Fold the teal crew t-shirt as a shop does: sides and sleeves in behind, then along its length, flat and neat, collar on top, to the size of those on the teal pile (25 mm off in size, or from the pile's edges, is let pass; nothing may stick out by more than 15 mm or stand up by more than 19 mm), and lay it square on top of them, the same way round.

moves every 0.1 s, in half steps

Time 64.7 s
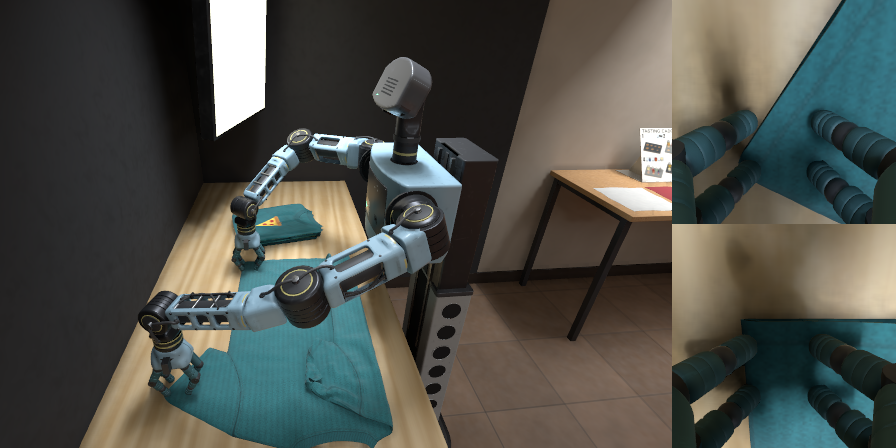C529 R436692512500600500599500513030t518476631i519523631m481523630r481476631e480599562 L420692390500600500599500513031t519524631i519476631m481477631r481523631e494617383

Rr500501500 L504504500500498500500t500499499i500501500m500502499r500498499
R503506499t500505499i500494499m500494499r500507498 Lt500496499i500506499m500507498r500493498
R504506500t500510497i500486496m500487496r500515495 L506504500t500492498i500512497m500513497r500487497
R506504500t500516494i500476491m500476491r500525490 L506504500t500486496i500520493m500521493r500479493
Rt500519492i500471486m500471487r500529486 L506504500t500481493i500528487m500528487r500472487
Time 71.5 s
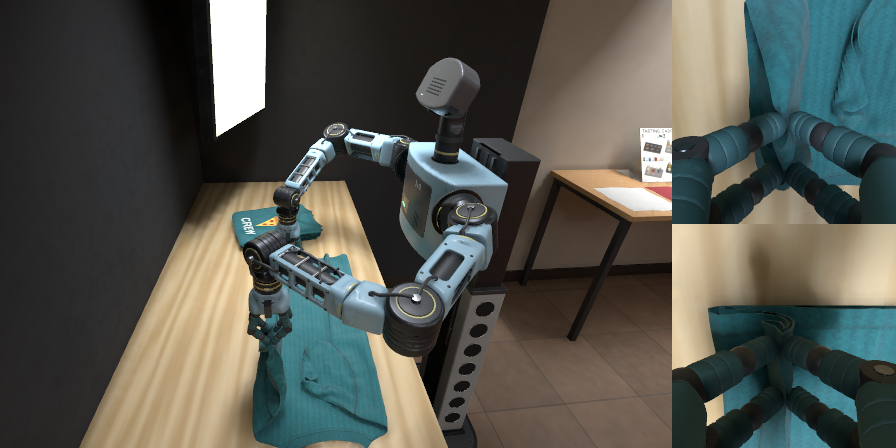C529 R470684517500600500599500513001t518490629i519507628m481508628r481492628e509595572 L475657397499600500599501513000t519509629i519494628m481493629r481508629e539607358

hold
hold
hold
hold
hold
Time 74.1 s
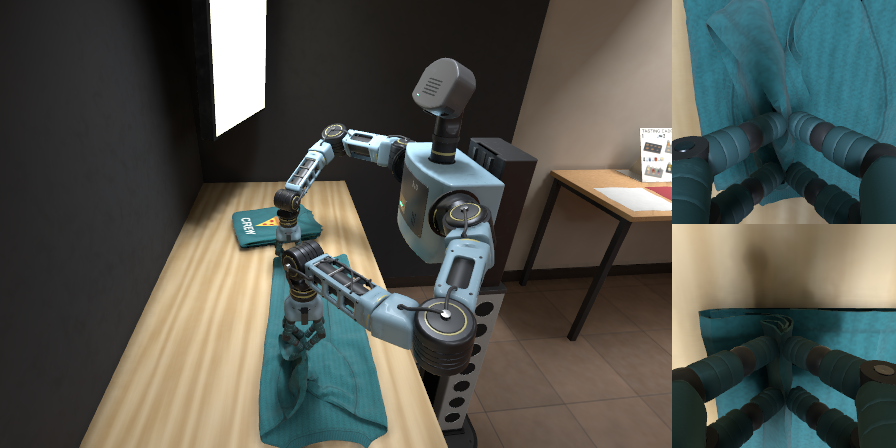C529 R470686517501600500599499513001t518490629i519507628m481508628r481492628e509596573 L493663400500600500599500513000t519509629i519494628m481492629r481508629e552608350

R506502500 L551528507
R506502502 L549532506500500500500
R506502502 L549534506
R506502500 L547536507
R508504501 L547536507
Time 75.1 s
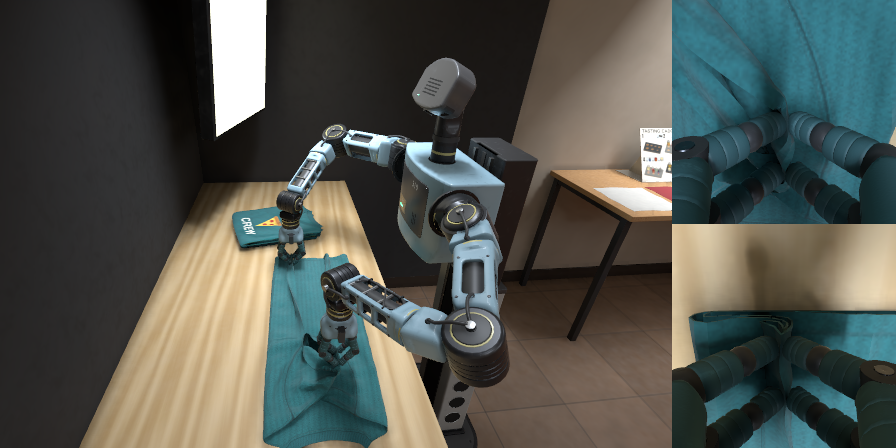C529 R472688517501600500599499513001t518490629i519507628m481508628r481492628e510596573 L513679402500600500599500513000t519509629i519494628m481492629r481508629e564609347

R506502500 L530534505
L529532502
R504502501 L526528504
R504502501501500503500 L525526503
R504502501 L520522503
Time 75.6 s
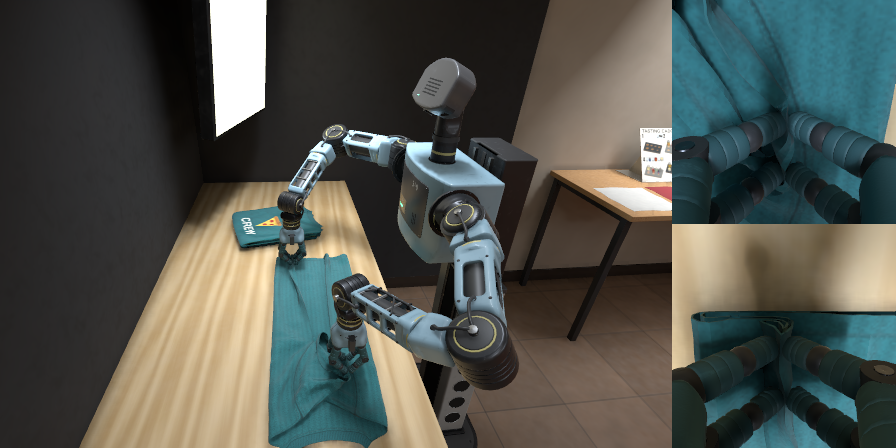C529 R473688517500600500599500513001t518490629i519507628m481508628r481492628e510597573 L519686403500600500599500513000t519509629i519494628m481492629r481508629e566610347

L514514503
L508506501
hold
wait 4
L499498502
hold
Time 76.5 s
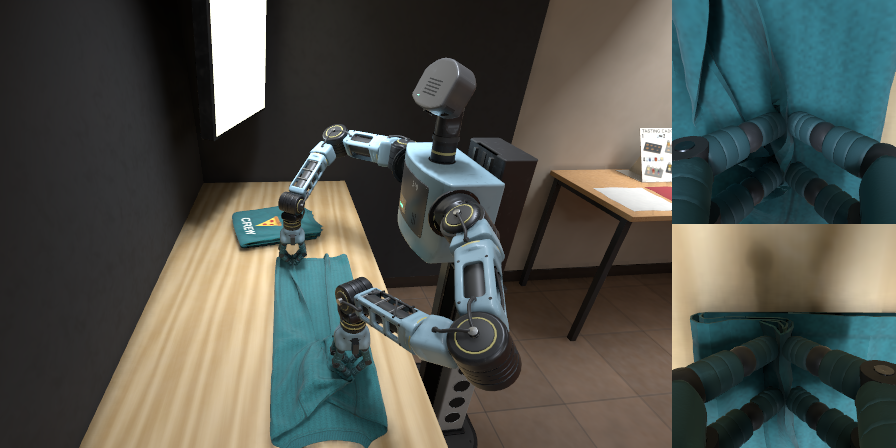C529 R473688517500600500599500513001t518490629i519507628m481508628r481492628e510597573 L520688403500600500599500513000t519509629i519494628m481492629r481508629e567611347

hold
L502500501
hold
hold
hold
hold
hold
hold
hold
hold
hold
hold
Lm500529481
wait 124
R504500501 Lt500482491i500524485m500527483r500472483
R504500501498500499500t500517492i500477486m500476486r500524486 L504500500501500498500t500484492i500523486m500526484r500474484
Rt500514494i500481489m500480489r500520489 L504500500500500496500t500488494i500517491m500519489r500480489
R504500500t500513495i500483491m500482491r500518491 L504500500t500498500i500502500m500504498r500495498
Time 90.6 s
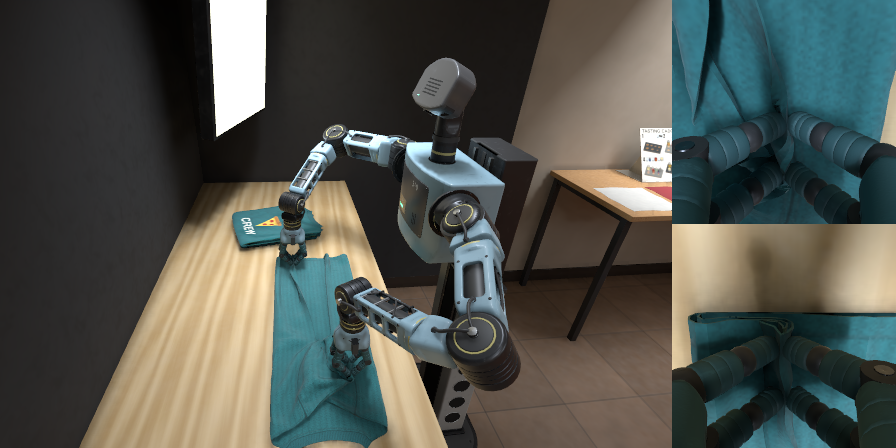C529 R473689517500600500599500513001t518490629i519507628m481508628r481492628e510597574 L520688403501600500599499513000t519509629i519494628m481492629r481508629e566611347

Rt500509496i500488494m500488494r500513494 L504500501500500496500t500506502i500492503m500494502r500506502
R504502500501500498500t500499500i500501500m500499500r500500499 L504500500501500496500t500509502i500488503m500490502r500510502
R508500501t500493502i500509503m500508503r500491503 L508500501501500496500t500510502i500487503m500489502r500512502
R512500502501500498500t500490502i500513503m500511503r500488503 L511500500500500494500m500491501
R514500503501500498500t500491502i500513503m500513503r500488503 L515500501500500494500t500503500i500496500m500496500r500504500
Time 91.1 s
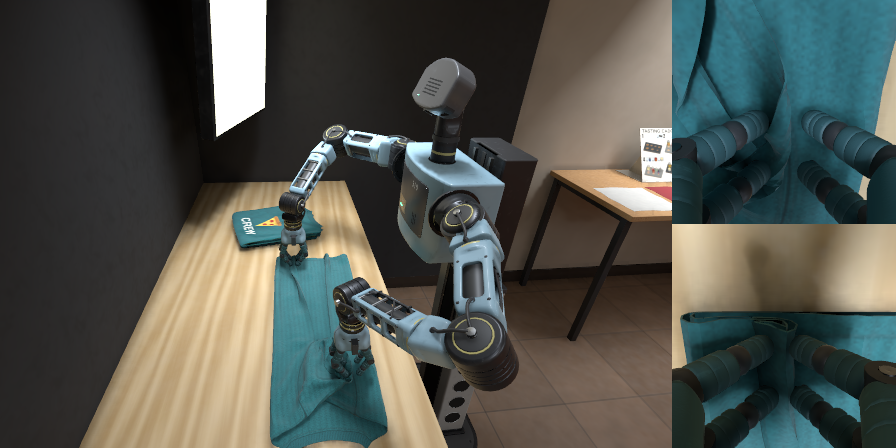C529 R474689517501600500599499513013t518484631i519513630m481513630r481486630e511597574 L521688403504600501599496513021t519519631i519482631m481482631r481518631e566611347

R514500503t500494501m500509501r500492501 L516500504501500492500t500502500i500497500m500496500r500503500
R516500502500500496500m500504500 L516500504m500498500
R516500502t500497500i500503500m500503500r500496500 L515500501500500494500t500503500i500497500m500496500r500504500
R516500502 L515500501501500492500r500503500
R516500502501500498500r500498500 L516500502501500492500i500498500m500498500
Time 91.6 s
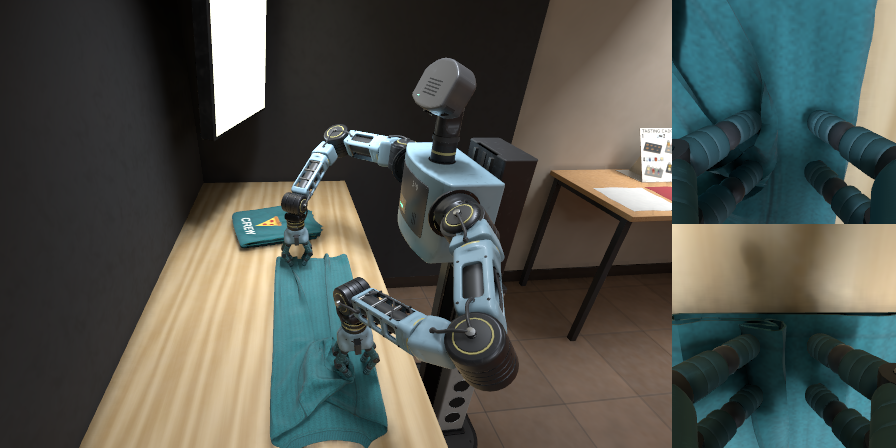C529 R477689518503600500599497513029t518477631i519522631m481522632r481477631e511597575 L524688404510600501599490513028t519522631i519478631m481478631r481522631e566611347

R518500503501500496500 L518500503501500492500
R522498504 L520498503500500494500
R525498503500500496500 L522498504501500492500
R526498504500500496500i500501500 L522498504501500492500
R525500503 L523498502501500492500
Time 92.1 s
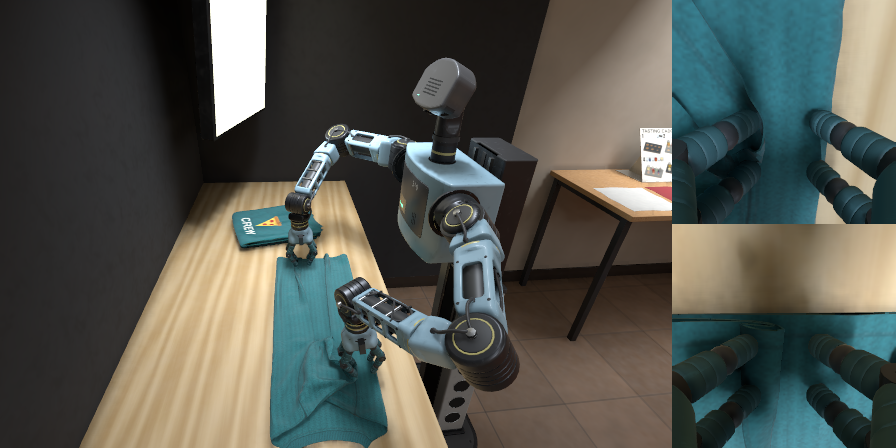C529 R482689518506600500599494513030t518477631i519523631m481523632r481477631e513597576 L528688405516599502598484513029t519523631i519477631m481477631r481523631e566611347

R525500503501500496500 L521498501500500494500
R525498503501500496500 L523498502500500494500e501494498
R526498504501500496500 L522498504501500492500e499494497
R526498504500500496500 L520498503503500493500
R524500505500500496500 L520498503501500492500t500501500i500499500
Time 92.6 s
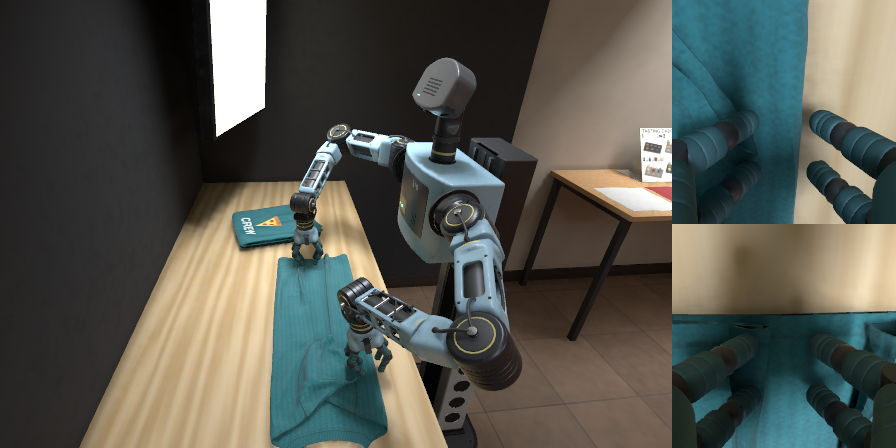C529 R487689519508600501599492513031t518477631i519524631m481523632r481476631e514597578 L533688405521598503597479513029t519523631i519477631m481477631r481523631e567610347

R525500503500500496500 L522498504501500492500
R525496503501500496500t500499500i500501500m500502500r500499500 L520496503500500494500t500501500i500498500m500499500r500501500
R518480503 L512480502501500496500t500501500i500499500
R512462502t500498500i500502500m500502500r500498500 L503462499t500502500i500498500m500498500r500502500
R508448501 L496450499i500499500
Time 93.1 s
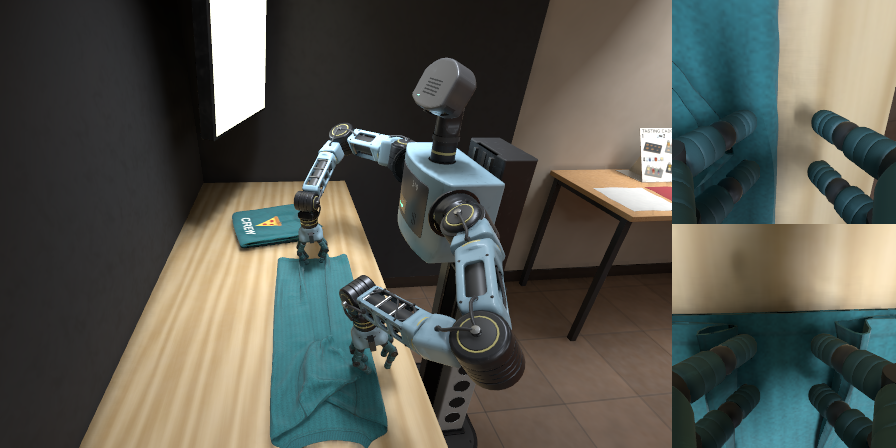C529 R491686520510599501599489513033t518476631i519524631m481524632r481476631e516597580 L536685406525597504596475513033t519525631i519475631m481476631r481524631e568609346

R506444502t500498500i500502500m500502500r500498500e513476511 L490446498t500502500i500498500m500498500r500502500e501488498
R503440503500500500500 L480440501499500504500e494484498
R500434506499500502500t500498500i500502500r500498500 L469436503497500507500t500501500i500498500m500498500r500502500
R499430508499500504500 L463432503498500510500
R500430511500500504500t500498500i500502500m500502500r500498500 L460432504498500510500t500502500i500498500m500498500r500502500
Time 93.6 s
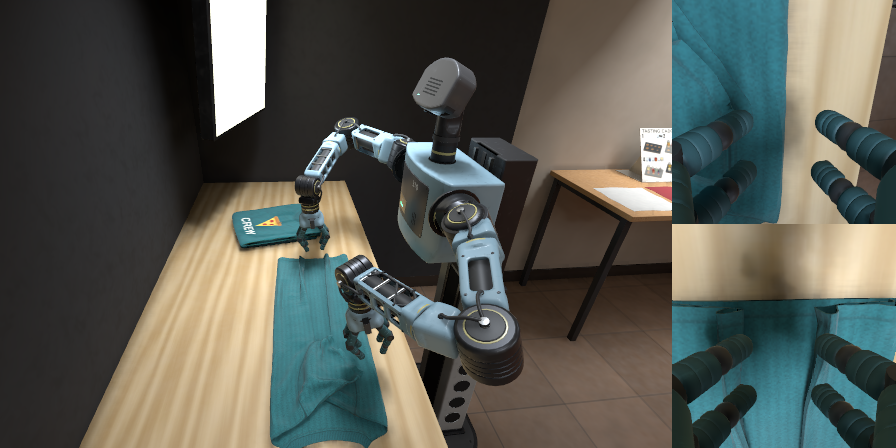C529 R492672520509600501599491513038t518473631i519527631m481526632r481473631e521592584 L531671406522598503597478513037t519527631i519473631m481474631r481527631e567606346

R499430513500500504500 L460432504499500513500
R500430511500500504500r500498500 L460432504499500513500i500498500m500498500r500502500
R498428510499500504500i500501500 L460432504498500512500i500499500
R498430510499500504500t500499500i500502500m500502500 L460432504498500512500t500501500i500498500m500498500r500502500
R498430512500500504500 L460432504498500512500i500499500
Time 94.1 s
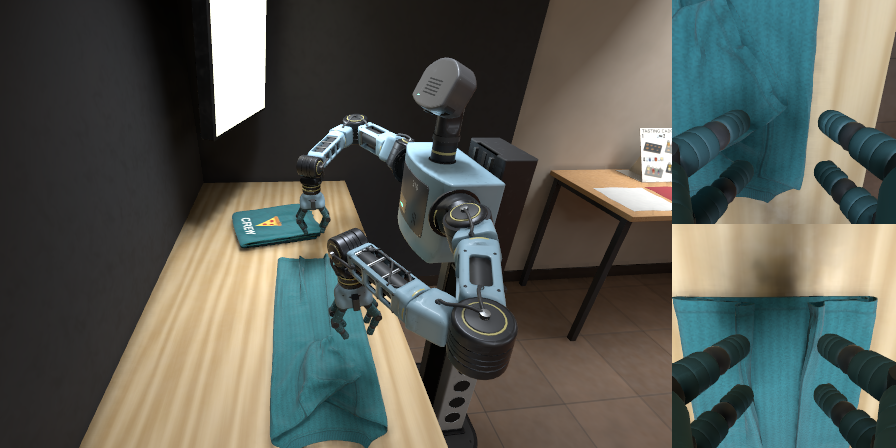C529 R491657523505600500599495513041t518472631i519528631m481528632r481471631e527589588 L521656406513599502598487513041t519528631i519471631m481472631r481529631e563603346

R498430510500500504500t500498500i500502500m500502500r500498500 L460430504498500512500t500502500i500498500m500498500r500502500
R500428511500500504500 L460430504498500512500
R498428510499500504500t500498500i500502500m500502500r500498500 L458430503499500513500t500502500i500498500m500498500r500502500
R498430510499500504500 L460432504499500513500
R499434508500500504500 L462436505498500512500
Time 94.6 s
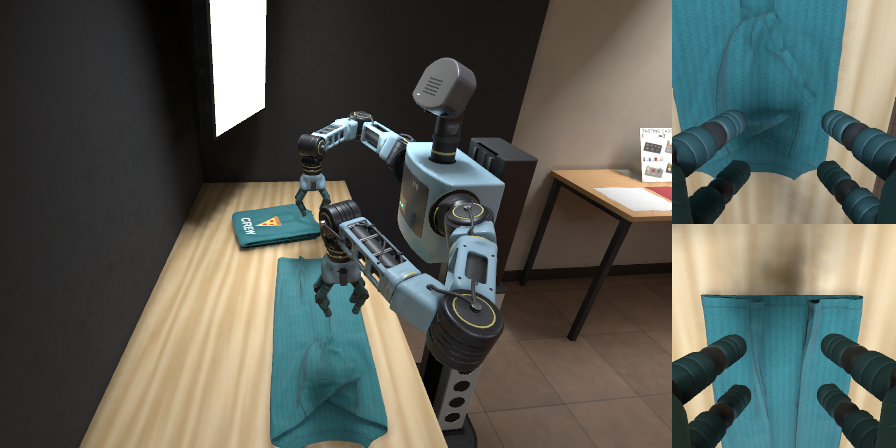C529 R490641525502600499599498513045t518469631i519531631m481530632r481470631e531587590 L512641407504600501599496513045t519531631i519469631m481470631r481531631e556601348

R502454507 L475456503
L489478502
hold
hold
hold
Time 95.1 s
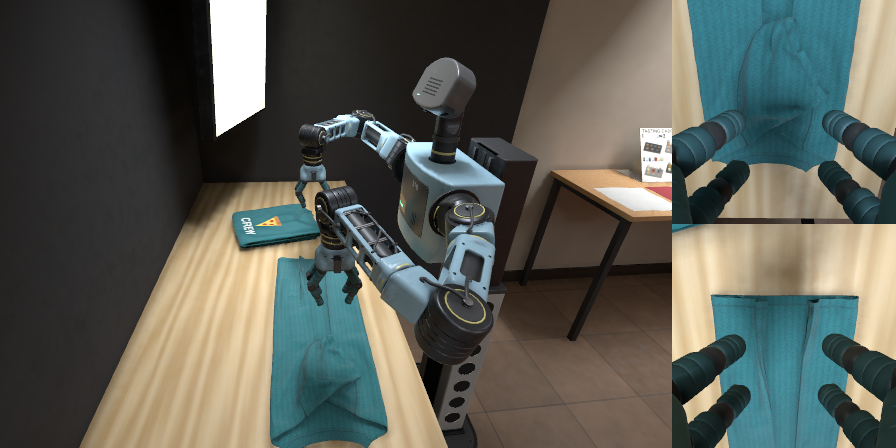C529 R490635526500600500599500513046t518469631i519531631m481531632r481469631e532586590 L508635407500600499599500513045t519531631i519469631m481469631r481531631e553600349

B499496504
B497485514
B495470528
B494456540
L501494513 B493448547
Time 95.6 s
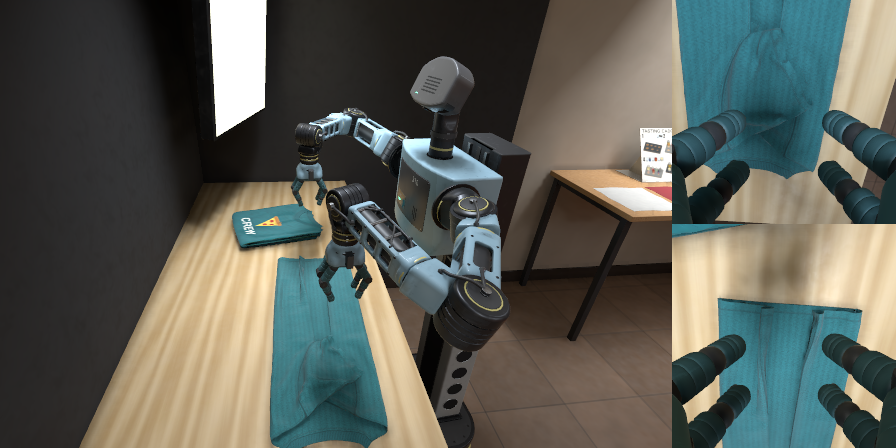C529 R486635531500600500598500522046t518469631i519531631m481531632r481469631e524586597 L515636414500600500597500522045t519531631i519469631m481469631r481531631e562600358

B493448548
B493454543
L501502492502500501500 B495465533
B497480519
R504496491
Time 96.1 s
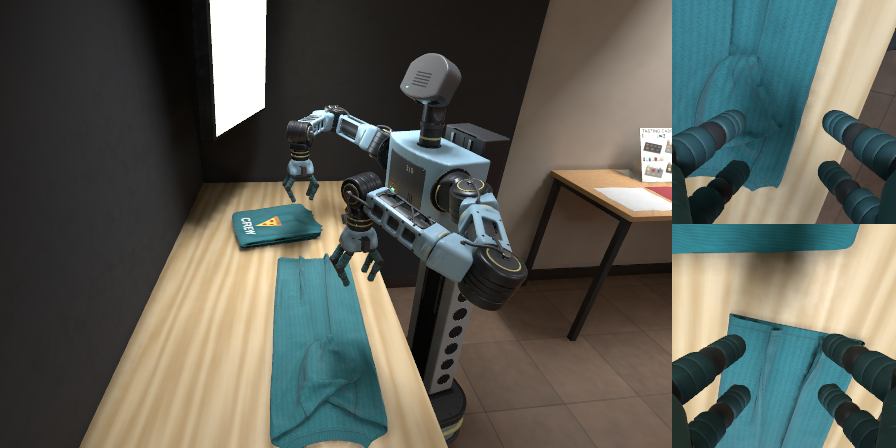C529 R479636538501600500594499534046t518469631i519531631m481531632r481469631e506586608 L522635426500600500594500534045t519531631i519469631m481469631r481531631e578600377

hold
hold
hold
hold
hold
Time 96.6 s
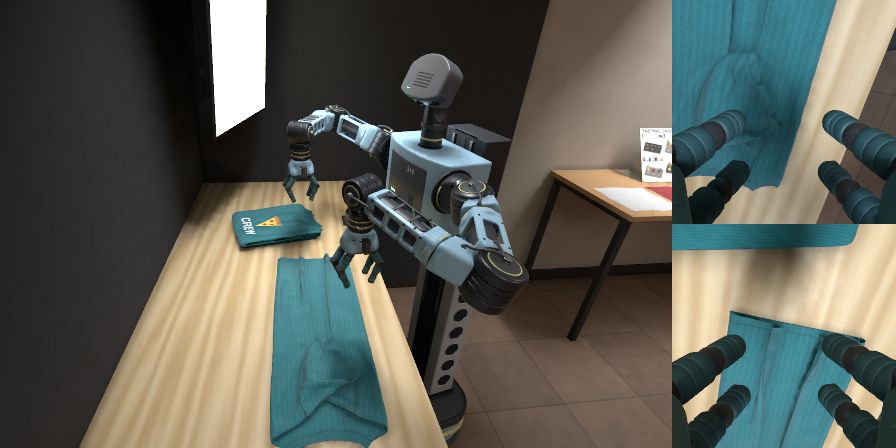C529 R479635537500600500594500533046t518469631i519531631m481531632r481469631e507586608 L522635425500600500594500534045t519531631i519469631m481469631r481531631e578600377

hold
hold
hold
hold
hold
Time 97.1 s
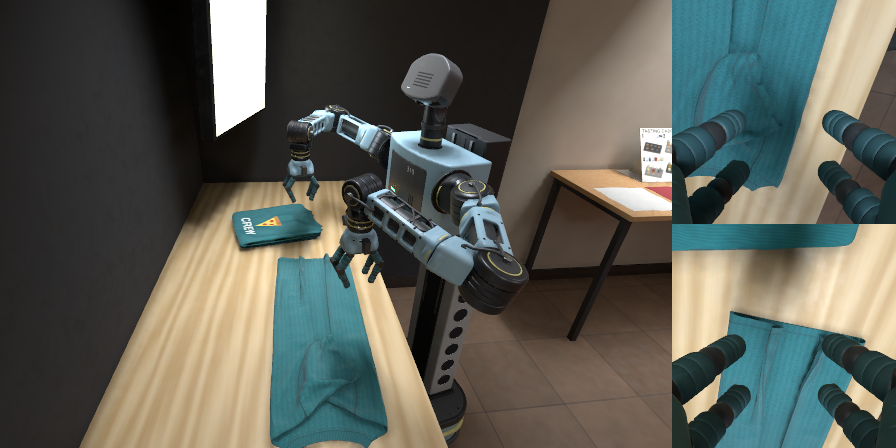C529 R479635537500600500594500533046t518469631i519531631m481531632r481469631e507586608 L522635425500600500594500534045t519531631i519469631m481469631r481531631e578600377

R497502501500496500500 L501502515500506500500
R492504499500490500500 L499504532500512500500
R486506497500486500500 L497508546500520500500
R482508495500482500500 L495510552500522500500
R481510495500482500500 L496512556500524500500
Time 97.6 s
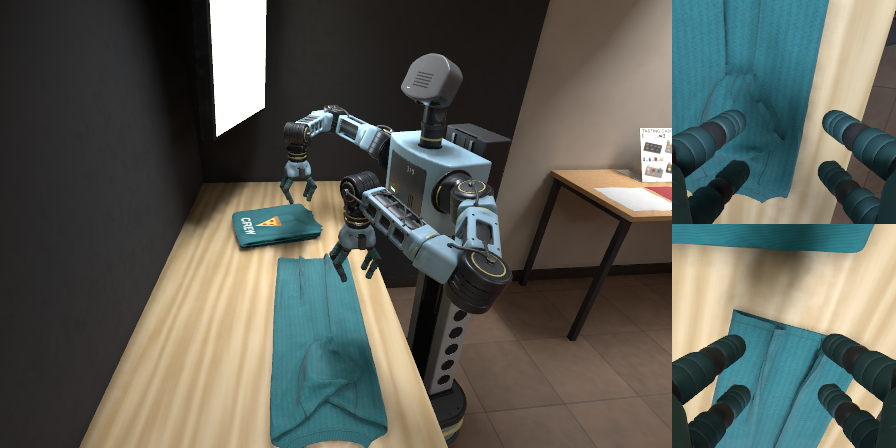C529 R477637536501600500591499542046t518469631i519531631m481531632r481469631e506586607 L521637433500600500597500523045t519531631i519469631m481469631r481531631e572601378

R481512493499480502500 L496512561500526500500
R481512493499478502500 L497514565502528501500
R481514493499476502500 L495516569502530501500e441504527
R479516492500476500500 L495518571502532501500e439502530
R479518492500476500500 L495518575500534500500e437502532
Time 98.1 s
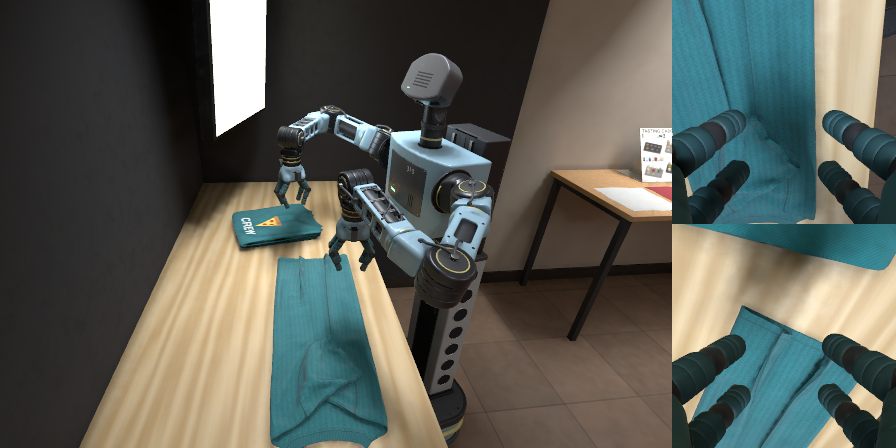C529 R472640535501600500582499557046t518469631i519531631m481531632r481469631e503586605 L519640447500600500600500500045t519531631i519469631m481469631r481531631e559603383

R480520490500474500500 L495520575500534500500e438496534
R482520491499472502500i500499500 L494522577502534501500t500499500i500501500m500501500r500499500e438490540
R483522489499472502500 L494524577502536501500
R485524488499470502500 L495526580502538501500
R489526489499470502500 L495526580502538501500
